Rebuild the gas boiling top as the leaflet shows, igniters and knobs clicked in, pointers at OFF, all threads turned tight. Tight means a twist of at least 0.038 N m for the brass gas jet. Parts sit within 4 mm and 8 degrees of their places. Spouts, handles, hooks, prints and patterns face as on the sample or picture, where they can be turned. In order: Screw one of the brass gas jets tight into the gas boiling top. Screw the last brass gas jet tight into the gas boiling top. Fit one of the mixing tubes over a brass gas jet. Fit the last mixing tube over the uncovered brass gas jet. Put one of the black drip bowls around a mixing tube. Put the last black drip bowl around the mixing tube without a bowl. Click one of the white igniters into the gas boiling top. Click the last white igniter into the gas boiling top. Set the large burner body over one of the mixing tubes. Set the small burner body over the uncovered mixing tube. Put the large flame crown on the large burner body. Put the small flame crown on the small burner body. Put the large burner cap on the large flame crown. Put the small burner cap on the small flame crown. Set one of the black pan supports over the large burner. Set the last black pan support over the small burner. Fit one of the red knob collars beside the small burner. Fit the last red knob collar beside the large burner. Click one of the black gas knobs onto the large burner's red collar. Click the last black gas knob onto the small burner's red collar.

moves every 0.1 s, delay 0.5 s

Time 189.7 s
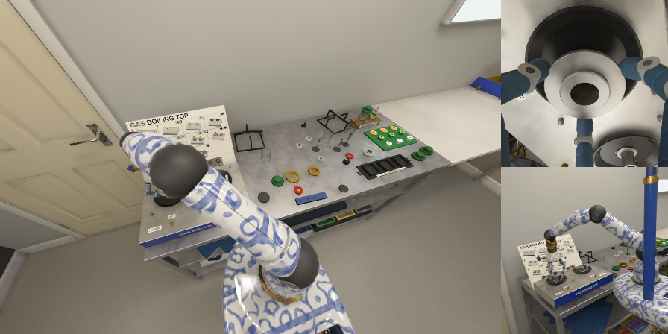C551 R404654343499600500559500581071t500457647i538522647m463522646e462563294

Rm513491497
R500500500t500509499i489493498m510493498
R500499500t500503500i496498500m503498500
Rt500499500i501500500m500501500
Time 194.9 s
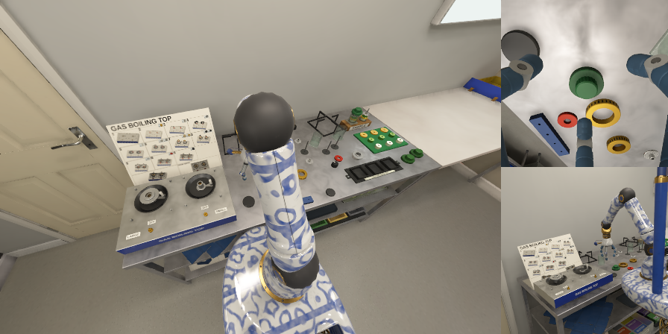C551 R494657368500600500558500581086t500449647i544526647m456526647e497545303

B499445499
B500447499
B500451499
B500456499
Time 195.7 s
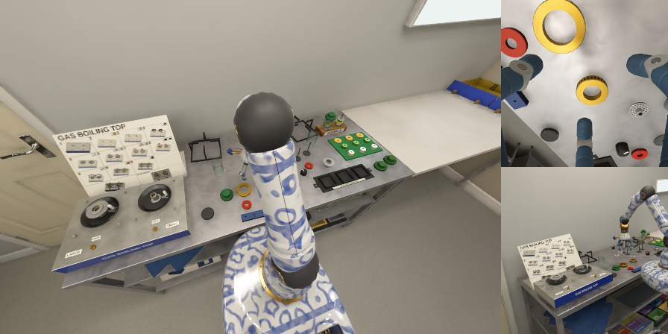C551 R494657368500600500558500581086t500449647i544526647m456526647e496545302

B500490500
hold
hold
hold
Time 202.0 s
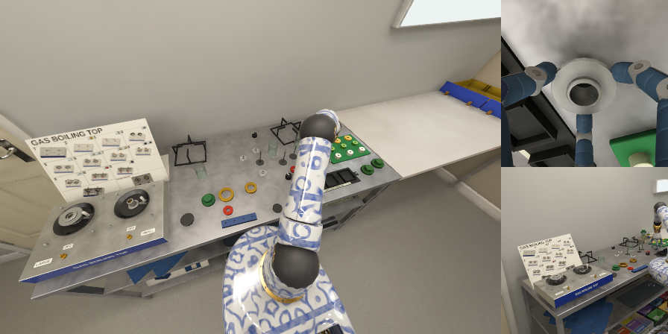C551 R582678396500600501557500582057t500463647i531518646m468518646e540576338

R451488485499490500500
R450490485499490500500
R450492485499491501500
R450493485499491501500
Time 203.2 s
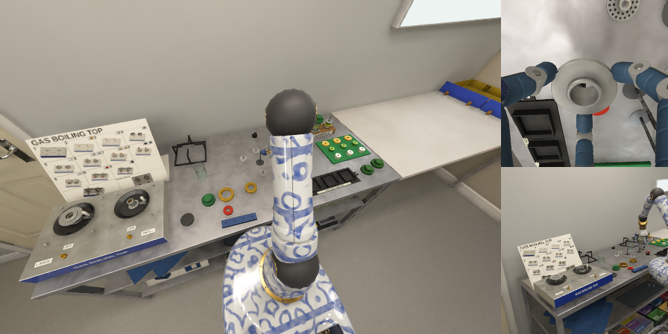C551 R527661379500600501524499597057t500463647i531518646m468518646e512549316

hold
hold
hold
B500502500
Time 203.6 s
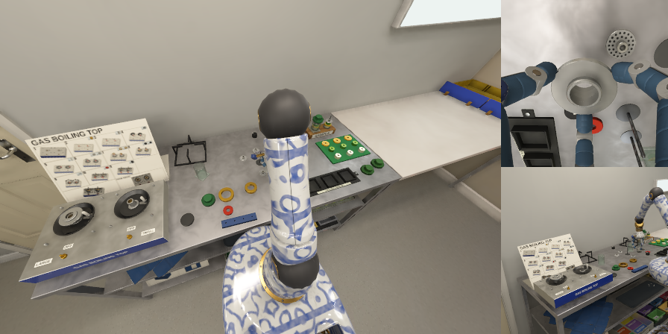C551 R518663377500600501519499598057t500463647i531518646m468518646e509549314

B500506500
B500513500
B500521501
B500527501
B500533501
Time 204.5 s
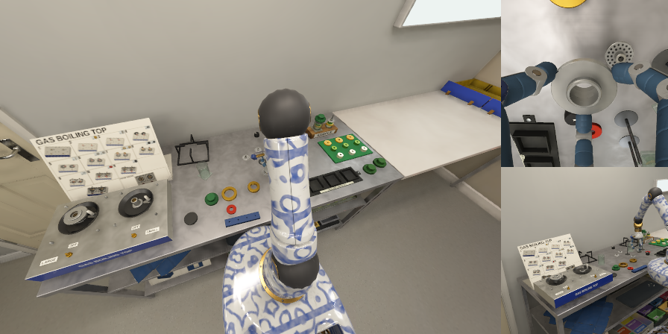C551 R518663376500600500518500598057t500463647i531518646m468518646e509549314

B500551501
B500553501
B500553501
B500553501
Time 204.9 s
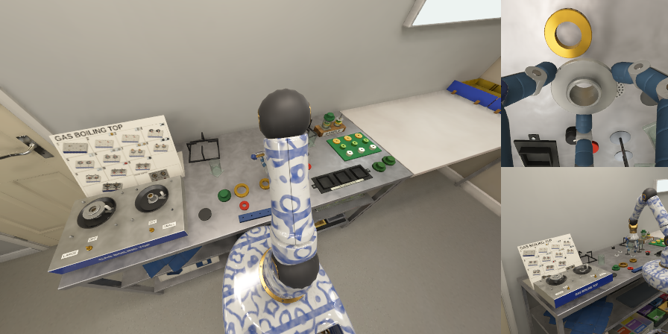C551 R518663376500600501518500598057t500463647i531518646m468518646e509549314

B500551501
B500548501
B500545501
B500541501
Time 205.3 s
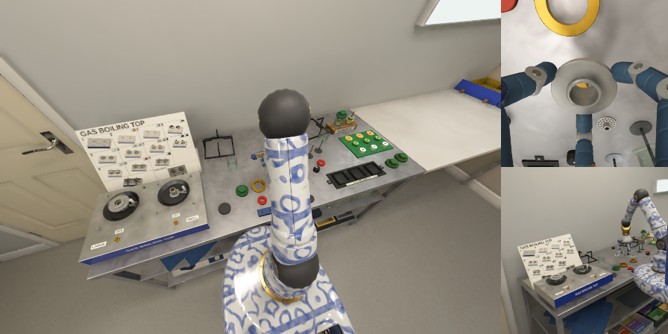C551 R518663376500600501518499598057t500463647i531518646m468518646e509549314

B500536501
B500530501
B500524501
B500517500
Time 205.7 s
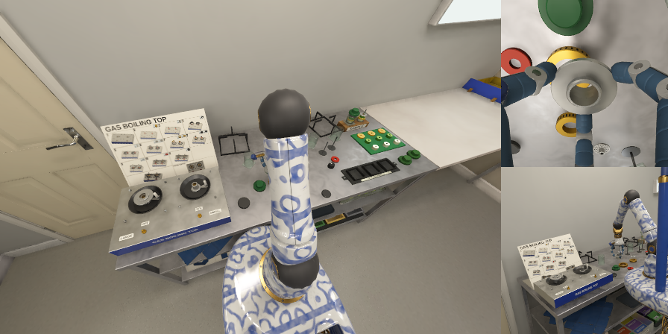C551 R518663376500600501518499598057t500463647i531518646m468518646e509549314

B500510500
hold
hold
hold
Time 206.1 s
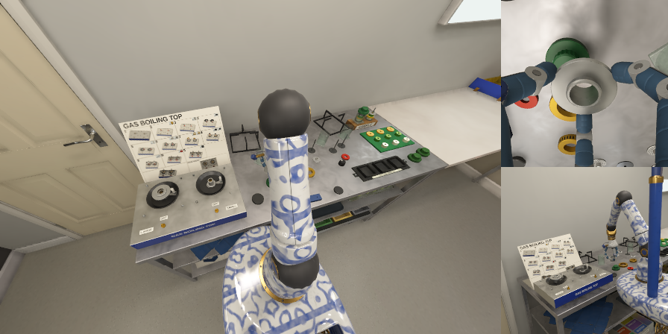C551 R518663376500600501518499598057t500463647i531518646m468518646e509549314

hold
R499499500
R495494498500499500500
R488488496500498500500i486493496m513491496
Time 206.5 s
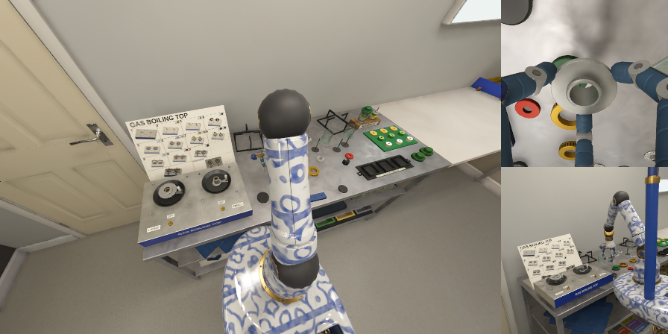C551 R518663376500600501518499598057t500463647i531518646m468518646e509549314

R475482493500496500500
R464479491500493500500
R457479489500492500500
R453480488499492500500
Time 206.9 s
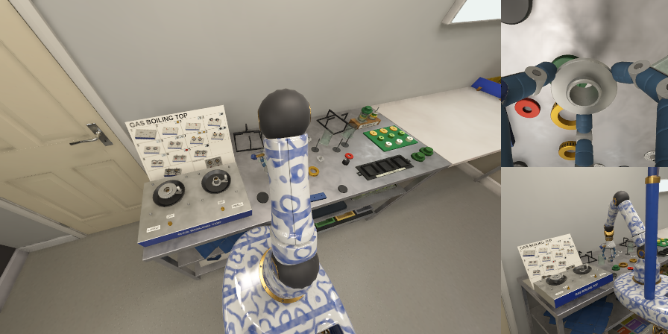C551 R518663376500600501518499598057t500463647i531518646m468518646e509549314

R452481487499491500500
R452483487500491501500
R451485487500491501500
R450487487500491501500
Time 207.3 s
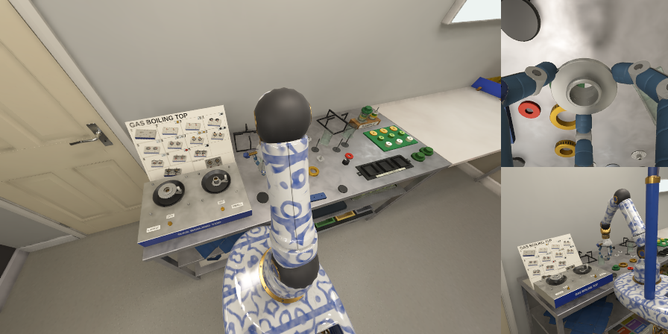C551 R508656374500600501511499599057t500463647i531518646m468518646e507545307

R450491488500491500500i487491496
R450495487499490500500
R455506488499491501500
R463515491500493501500
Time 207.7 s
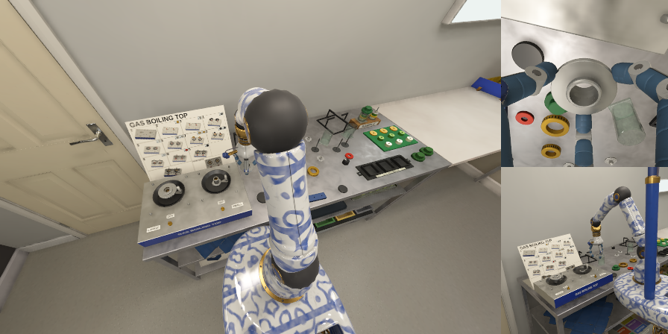C551 R487648368500600501498499600057t500463647i531518646m468518646e503542300

R478517494
R491515497
R498509499
hold
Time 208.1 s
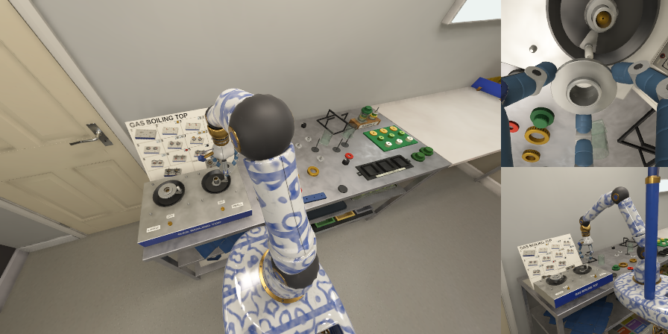C551 R464643362500600500484500599057t500463647i531518646m468518646e497543298

R501500500500499500500
hold
hold
hold
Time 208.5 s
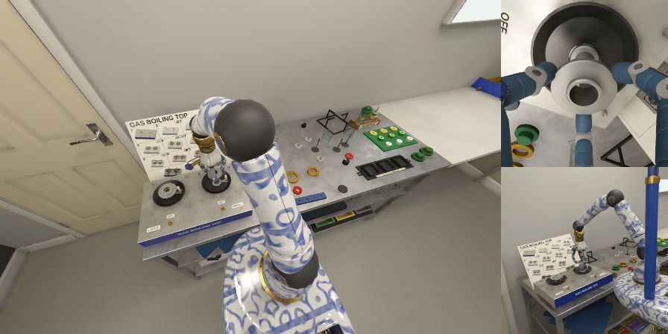C551 R453650359500600500478500597057t500463647i531518646m468518646e491546300

hold
hold
R501499500
hold
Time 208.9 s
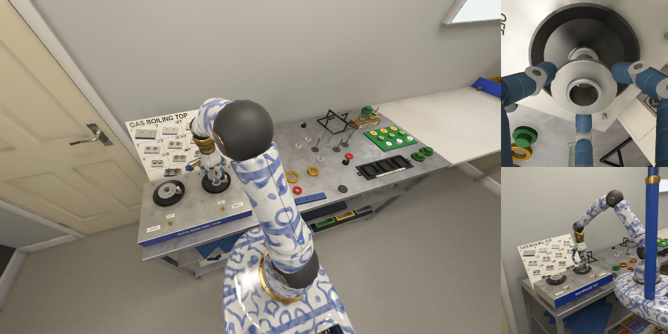C551 R453651359500600500477500597057t500463647i531518646m468518646e491546301

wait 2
R500505500
R499511500
R499514500
R500514500
R500512500
R500511500
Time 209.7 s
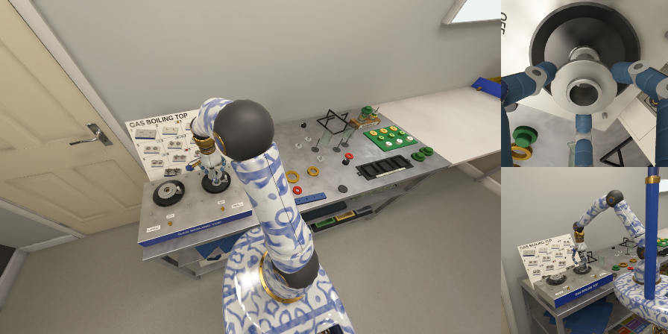C551 R454651359500600500477500597057t500463647i531518646m468518646e491546301

R500507500
hold
hold
Rt500509497i490494497m511494497
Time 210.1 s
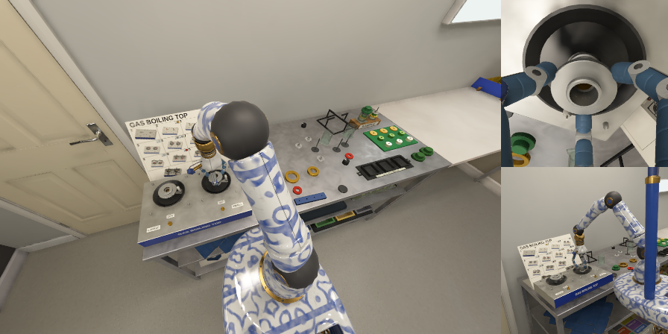C551 R453657359500600500477500597057t500463647i531518646m468518646e489548303

R500499500t500503499i497498499m504498499
Rt500499500i501500500m499500500
Rt500499500i501501500m499500500
Rt500498500i501501500m498501500
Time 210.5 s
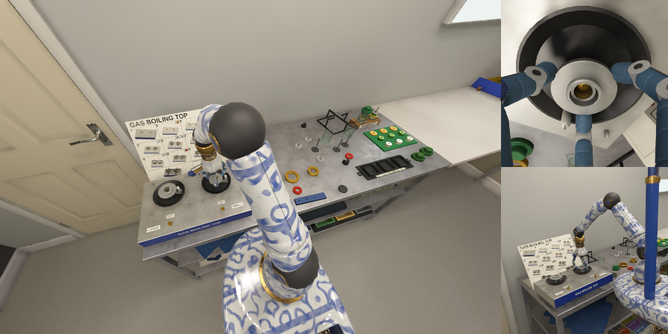C551 R453660359500600500477500597057t500463646i531518646m468518646e488549304

R501498500t500498500i502501500m498501500
R501491500t500495500i505503500m495503500
R502484500499499500500t500490500i510505500m491506500
R508477502499493500500t500490500i510506500m491506500
R517473504500487500500t500493500
R528479506500484500500
R537488508500483500500
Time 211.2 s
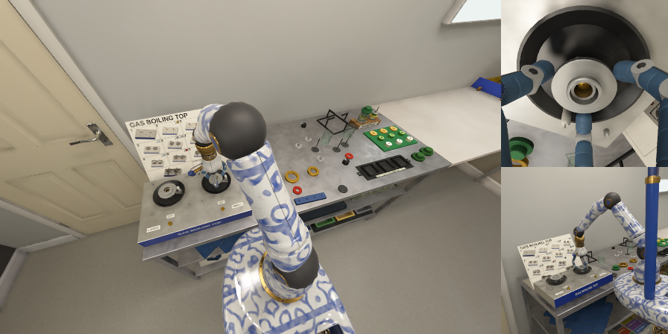C551 R453659359500600500477500597064t500460646i534520647m465519646e489549304

R544496510500483500500
R548501510500483500500
R549505510500483500500
R550507510500483499500
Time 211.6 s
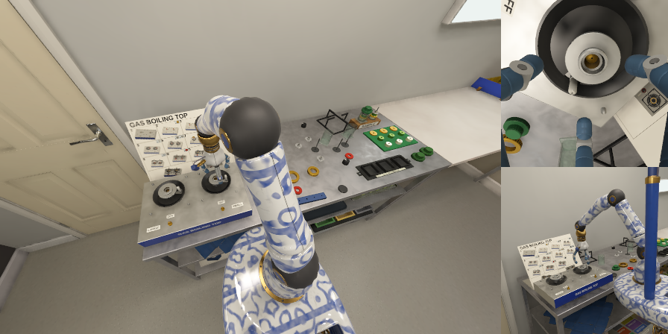C551 R459649361499600500464500593085t500449647i544525647m456525646e494545301

R550509511500484499500
R549511511500484499500
R549512511500484500500
R549513510500485500500
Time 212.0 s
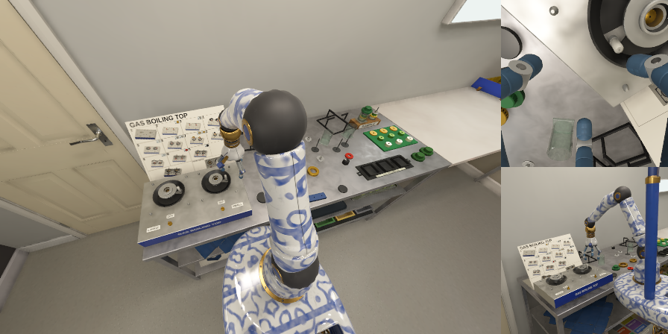C551 R478648365499600500441499580087t500449647i544526647m455525646e503542300

R549515510500485499500
R548516510501484499500
R547518510501484500500e515509517
R547518510500484500500
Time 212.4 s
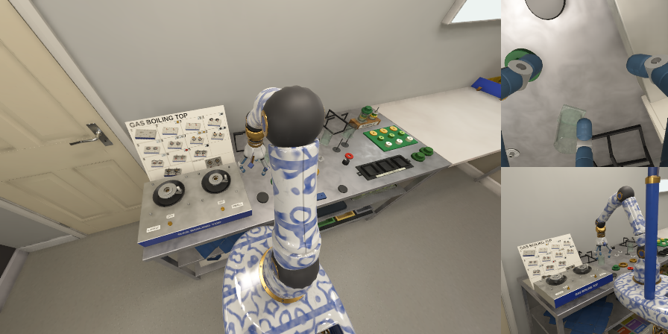C551 R501652370499600500422499563087t500449647i544526647m455526646e510543303

R546520510500483499500
R544522510501483499500
R538524508501483500500
R531524506501484500500
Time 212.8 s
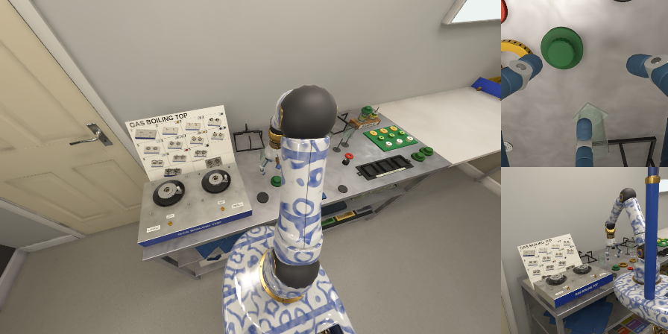C551 R522659374499600500410499543087t500449647i544526647m455526646e518545310

R519521504501488499500
R509516501500492499500
R502508501
hold
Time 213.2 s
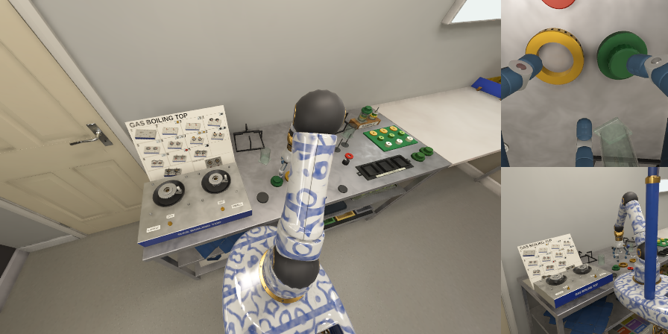C551 R542669379499600500402499518087t500449647i544526647m455526646e527551319

hold
hold
R500506501501499500500
R500512501
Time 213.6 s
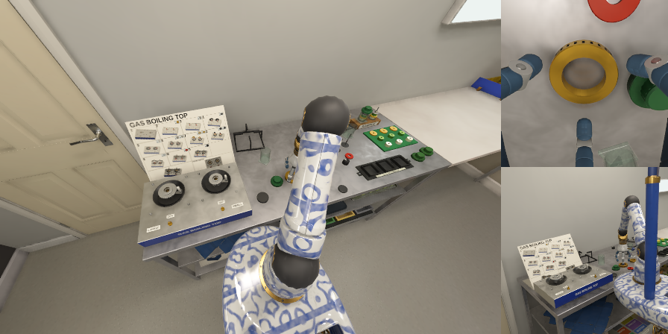C551 R550677380499600500400499502087t500449647i544526647m455526646e534557324

R500514501
R500512500
R500507500
hold
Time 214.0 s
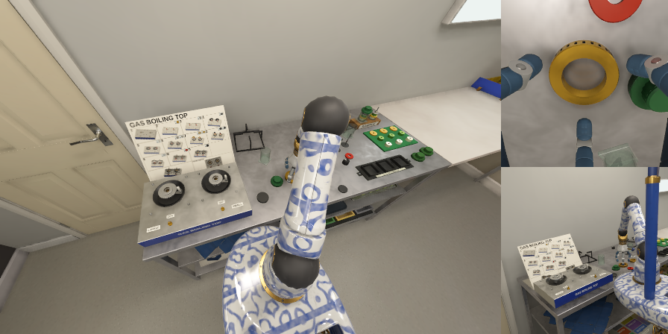C551 R549677380500600500400500502087t500449647i544526647m455526646e534557325

hold
hold
Rt500505500i496497500m505498500
hold
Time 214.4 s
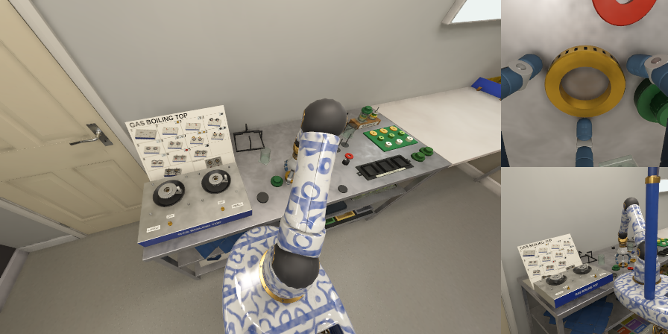C551 R549683381499600501400499501087t500449647i544526647m455526646e535560327

Rt500505500i496497500m504497500
Rt500505500i496498500m504497500
Rt500505500i496498500m504497500
Rt500501500i496498500m504498500
Rt500501500i499499500m501500500
Rt500505499i494496499m506497499
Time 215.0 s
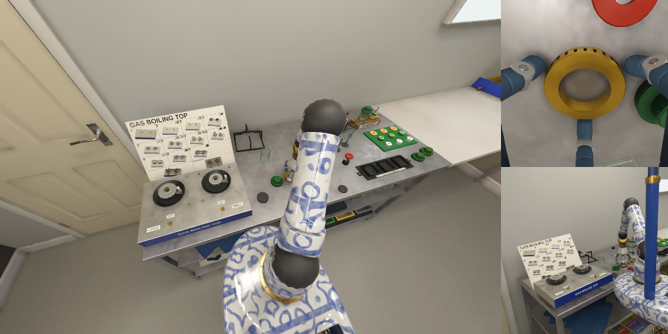C551 R549684381499600501400499501080t500452647i542524647m459524646e535561327

Rt500510498i488493498m511493498
Rt500513498i484491497m515491497
R499495500t500512498m514492497
R499487500
R496475498i486491497
R491462497
R480458494
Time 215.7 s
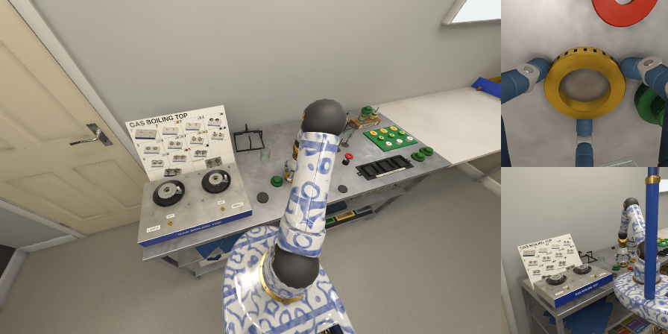C551 R549684381499600501400499501072t500456646i539522647m463521646e535561327

R467463491500501500500
R457470489500502500500
R453475488500502500500
R452480487499502500500
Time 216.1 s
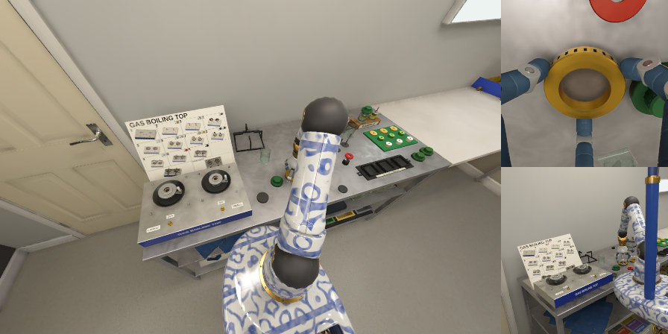C551 R548678380500600501400500501071t500457646i538522647m463521646e534557324

R451483487
R450485488500502501500
R449486487500502501500
R449487487499502501500
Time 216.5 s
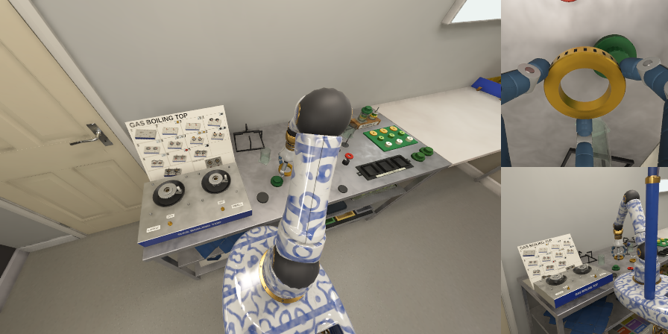C551 R535662377500600502400500502071t500457646i538522647m463521646e526548314

R449488487499502500500
R449489487500502500500
R449490486
R449490487500502501500
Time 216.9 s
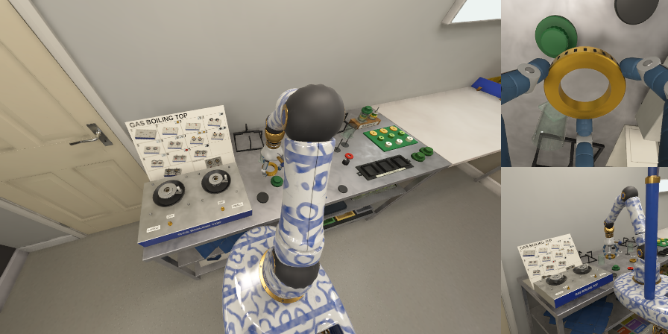C551 R513655371500600501400500505071t500457646i538522647m463521646e518543305

R449490487
R449490487499502501500
R449490487500502501500
R449491487
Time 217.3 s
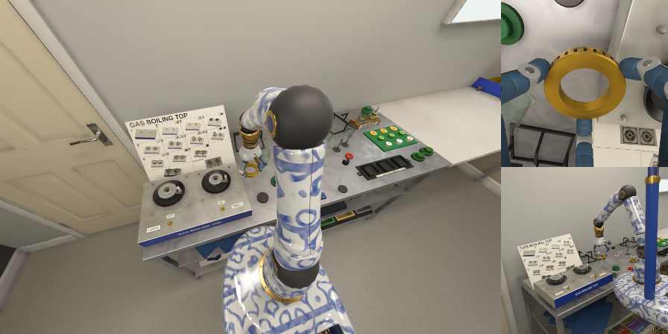C551 R491650365501600501400500509071t500457646i538522647m463521646e511541300

R448492486500502501500
R448492487
R448493487500502500500
R449495487500502500500e473512503
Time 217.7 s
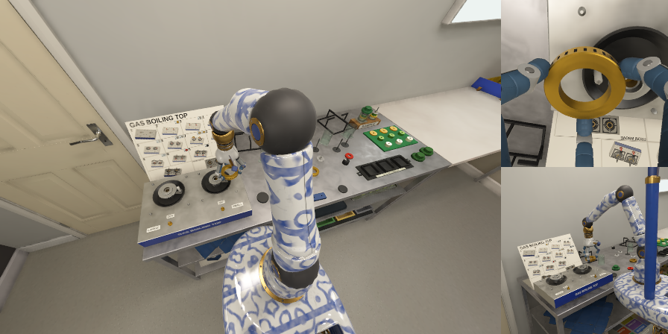C551 R468646359500600501401500512071t500457646i538522647m463521646e505542299

R449497487500502501500e471514502
R449500486500502501500
R449504487
R453511488500501501500
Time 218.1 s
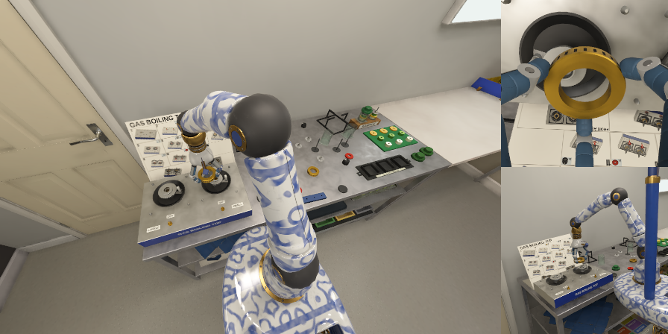C551 R445642353500600501401500514071t500457646i538522647m463521646e496544300

R459519490500502501500
R471522493
R486519496
R497512499
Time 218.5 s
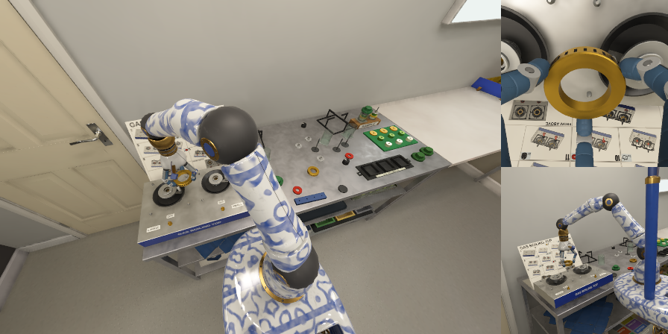C551 R424641348500600500401500517071t500457646i538522647m463521646e483551302

R501504500
hold
hold
R500502502
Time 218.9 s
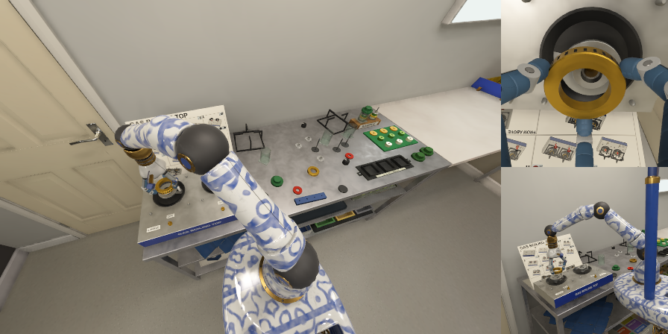C551 R405648343500600500402500520071t500457646i538522647m463521646e471561304

R500506504500500501500
R501507504
R501506501
R500503500
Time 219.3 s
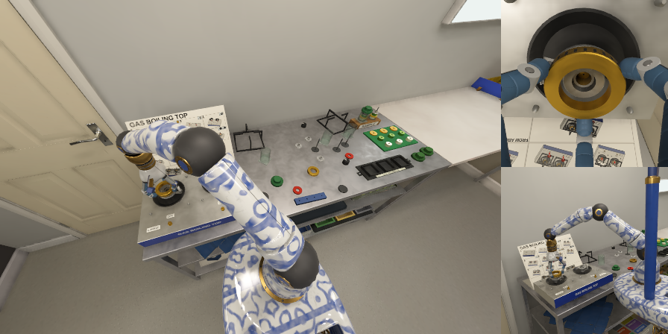C551 R403653342500600500402500520071t500457646i538522647m463521646e470562305

Ri486490497m513491497
R501499500
hold
Rt500509499i490493498m510494498
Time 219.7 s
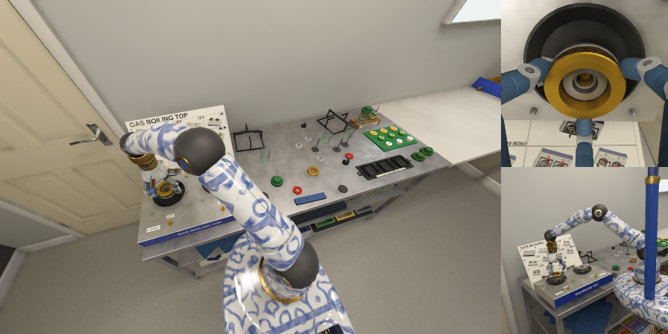C551 R403655343499600500402499520071t500457646i538522647m463521646e469563306

Rt500503500i496497500m503498500
Rt500499500i501500500m499500500
Rt500499500i501501500m499501500
R500499500t500498500i501501500m499501500
Rt500498500i502501500m498501500
R500498500t500495500i504503500m495503500
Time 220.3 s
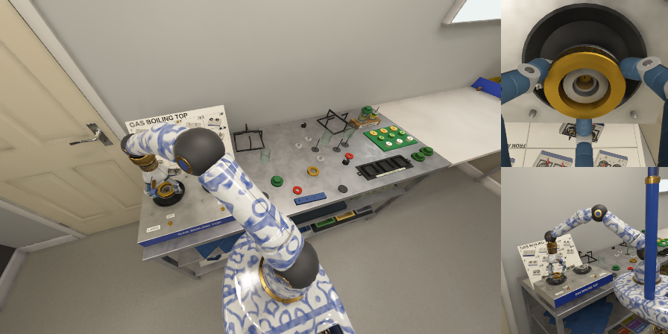C551 R403656344499600500402499520071t500457646i538522647m463521646e469563306

R501491500t500495500i504503500m494503500
R504484501m496503500
R518481504
R534482508
R545487511
R550494513
